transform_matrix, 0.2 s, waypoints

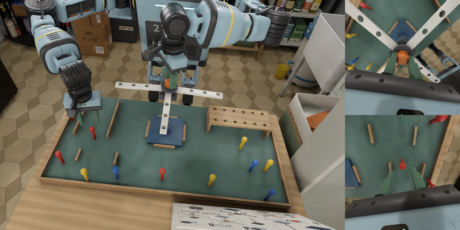R 543 -268 967, 0 0 -100, 26 -97 0, 42. L 469 7 1124, 0 0 -100, -87 -48 0, 29. Base. Camera 1061 30 1630, -66 -1 -75, -8 99 7
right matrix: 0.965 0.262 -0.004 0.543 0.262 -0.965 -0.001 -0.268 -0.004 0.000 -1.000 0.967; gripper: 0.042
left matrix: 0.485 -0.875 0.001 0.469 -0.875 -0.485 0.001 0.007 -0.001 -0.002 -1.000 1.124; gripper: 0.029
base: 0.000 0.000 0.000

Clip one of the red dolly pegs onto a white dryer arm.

right matrix: 0.965 0.262 -0.004 0.543 0.262 -0.965 -0.001 -0.268 -0.005 0.000 -1.000 0.967
left matrix: 0.485 -0.875 0.001 0.470 -0.875 -0.485 0.001 0.008 -0.001 -0.002 -1.000 1.124; gripper: 0.040
